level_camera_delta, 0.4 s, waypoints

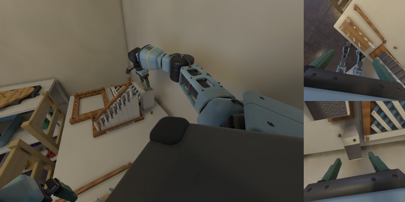R -48 357 674, 23 96 14, -53 0 85, 79. L -210 304 -5, 0 100 0, 53 0 85, 110. Base. Head -57 38. Camera 606, 0 62 79, 100 0 0

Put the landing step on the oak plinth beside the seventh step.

R508562501500503501500 L500500500 B500500500
